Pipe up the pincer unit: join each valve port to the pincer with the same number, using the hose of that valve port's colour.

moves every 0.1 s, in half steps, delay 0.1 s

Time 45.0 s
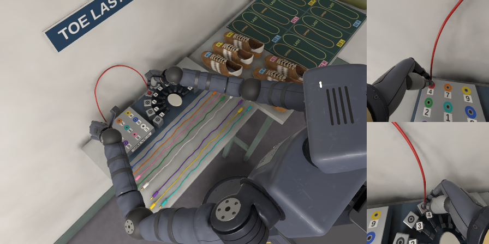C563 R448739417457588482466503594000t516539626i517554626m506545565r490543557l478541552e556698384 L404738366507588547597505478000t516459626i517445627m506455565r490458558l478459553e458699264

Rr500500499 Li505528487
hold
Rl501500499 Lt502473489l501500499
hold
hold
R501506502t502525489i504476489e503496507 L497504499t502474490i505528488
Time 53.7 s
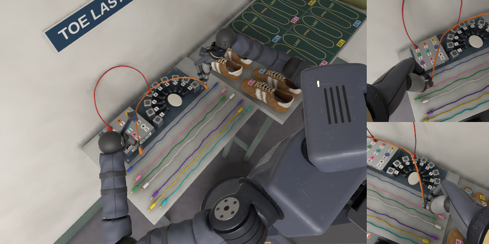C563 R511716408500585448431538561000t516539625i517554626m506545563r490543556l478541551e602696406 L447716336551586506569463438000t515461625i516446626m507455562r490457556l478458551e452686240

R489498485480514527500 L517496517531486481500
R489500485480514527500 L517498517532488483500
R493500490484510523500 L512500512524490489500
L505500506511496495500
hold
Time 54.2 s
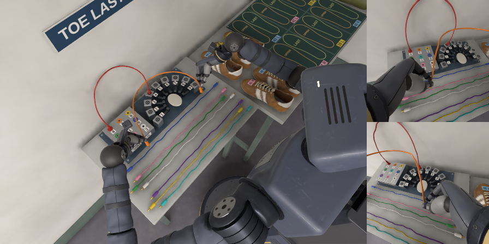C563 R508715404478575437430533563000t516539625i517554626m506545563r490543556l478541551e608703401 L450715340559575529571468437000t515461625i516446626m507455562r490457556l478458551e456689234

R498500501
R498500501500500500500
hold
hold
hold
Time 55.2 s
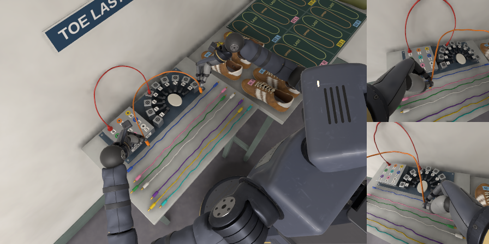C563 R508715405478574437430533563000t516539625i517554626m506545563r490543556l478541551e608703401 L450715341559575529571468437000t515461625i516446626m507455562r490457556l478458551e456690234

hold
hold
hold
hold
hold
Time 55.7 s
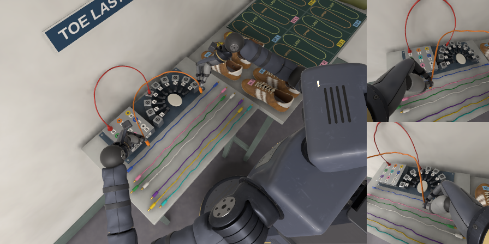C563 R508715405478574437430533563000t516539625i517554626m506545563r490543556l478541551e608703401 L450715341559575529571468437000t515461625i516446626m507455562r490457556l478458551e456690234

hold
hold
hold
hold
hold
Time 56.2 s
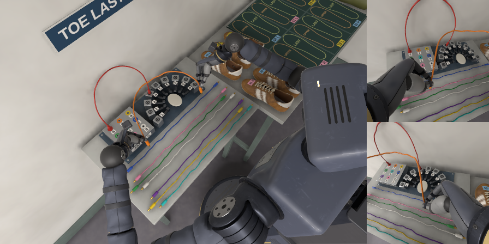C563 R508715405478574437430533563000t516539625i517554626m506545563r490543556l478541551e608703401 L450715341559575529571468437000t515461625i516446626m507455562r490457556l478458551e456690234

hold
hold
hold
hold
hold
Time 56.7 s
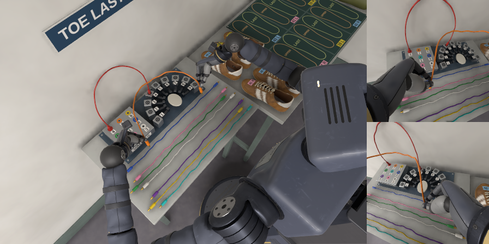C563 R508715405478574437430533563000t516539625i517554626m506545563r490543556l478541551e608703401 L450715341559575529571468437000t515461625i516446626m507455562r490457556l478458551e456690234

hold
hold
hold
hold
hold
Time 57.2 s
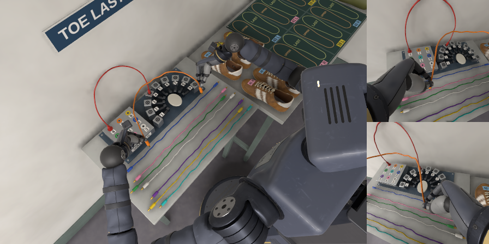C563 R508715405478574437430533563000t516539625i517554626m506545563r490543556l478541551e608703401 L450715341559575529571468437000t515461625i516446626m507455562r490457556l478458551e456690234

hold
hold
hold
hold
hold
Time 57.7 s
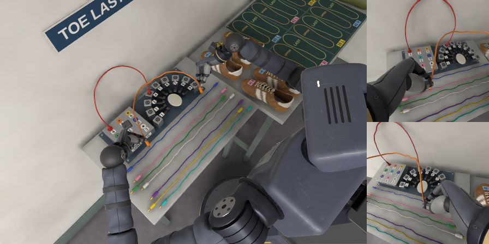C563 R508715405478574437430533563000t516539625i517554626m506545563r490543556l478541551e608703401 L450715341559575529571468437000t515461625i516446626m507455562r490457556l478458551e456690234

hold
hold
hold
hold
hold
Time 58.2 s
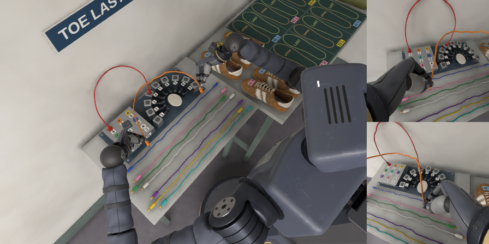C563 R508715405478574437430533563000t516539625i517554626m506545563r490543556l478541551e608703401 L450715341559575529571468437000t515461625i516446626m507455562r490457556l478458551e456690234

hold
hold
hold
hold
R496500506504506503500 L494500505500484504500
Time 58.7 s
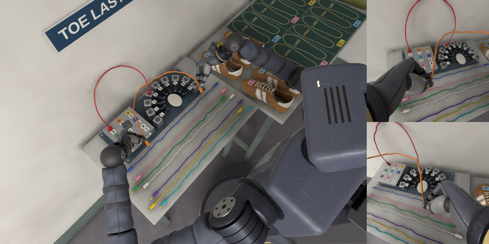C563 R508715405478574437430533563000t516539625i517554626m506545563r490543556l478541551e608703401 L450715341559575529571468437000t515461625i516446626m507455562r490457556l478458551e456690234

R491498513506512504500 L488500512501470506500
R487498515506514504500 L487498515500464509500
R485498516506514504500 L487498515501464511500
R486500518506514504500 L483498517501464511500
R486500518508514503500 L484500518501464511500
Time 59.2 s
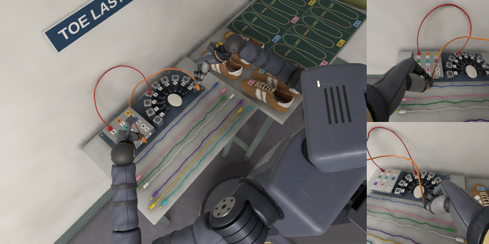C563 R504715408470577444436527572000t516539625i517554626m506545563r490543556l478541551e607704400 L446715344544579543588474459000t515461625i516446626m507455562r490457556l478458551e457691235

R486500518508514503500 L484498518501464511500
R486498518506514504500 L484500518500464509500
R484500518506514504500 L483500521500464509500
R483500521506516504500 L482500524501466511500
R483500521506516504500 L481500525499466512500e501516550
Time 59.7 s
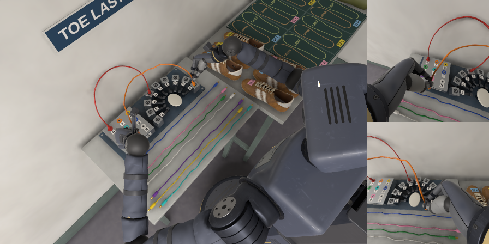C563 R500715414460579453446521581000t516539625i517554626m506545563r490543556l478541551e606705399 L441715350520582554598483491000t515461625i516446626m507455562r490457556l478458551e459698243

R482500522508514503500 L480500523499464512500
R480500523508514503500 L479498525501464511500
R481500525506514504500 L478500528500464509500t501486495i503515495
R480500527505514502500 L474500530500464509500t501487495
R476500529505514502500 L473500532501464511500t501486495
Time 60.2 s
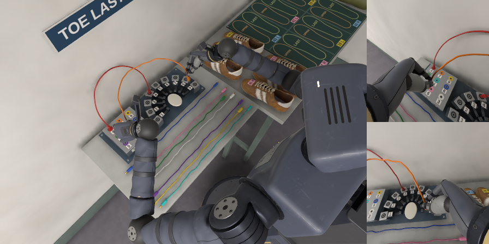C563 R494715421452580464457514589000t516539625i517554626m506545563r490543556l478541551e601705398 L434715357493582556597492524000t516462625i517446626m507455562r490457556l478458551e460702259

R471502533508514503500 L469502539501464511500t500487496i501514495
R469502537509514505500 L465504543501464511500
R467506542506516504500 L458506548501466511500t500485495i501515494e511488581
R464512546506516504500 L455512550500466509500t500486495i502514495e513482584
R461530545506514504500 L455530550500466509500t501485495i503515495e521484583
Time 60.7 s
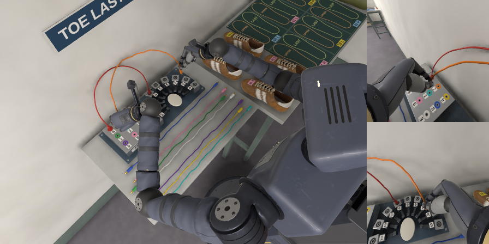C563 R486716431446580476469508595000t516539625i517554626m506545563r490543556l478541551e593705398 L423716368467580550584500554000t515462625i516447626m507455562r490457556l478458551e464703279

R464552541505512502500t500515495i502485495 L460552547500468509500t501483494i503517494
R476572529505508502500t501517494i503483494 L471570533499480507500t501481493i503519492
R489580514t501520493i503481493e497516484 L485578516500490504500t501479492i503521491
R499554503t500522492i502478491 L496554502t502477491i504524490
R502518499500502500500t499524491i500476490 L501520497t502475490i505526488
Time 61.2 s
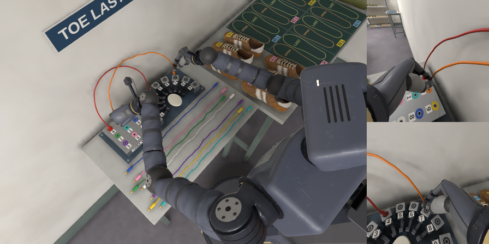C563 R479733440443581482475504597000t517539625i518554626m506545563r490543556l478541551e587707394 L414732377453578541571506570000t515461625i516446626m507455562r490457556l478458551e471701296

Rt501521492i503478491 L501502497t502478492i504523491
Rt501515495i503485495 Lt501485495i503516494r500499500
Rt500513495i501486495 Lt500487496i502514495
Lt500487496
hold
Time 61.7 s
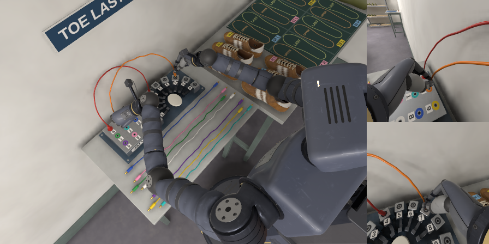C563 R479734440443580483476504597000t515539625i516554626m506545563r490543556l478541551e587707394 L414733377453578542571505570000t515461625i516445626m507455562r490457556l478458551e471702296

hold
hold
hold
hold
hold
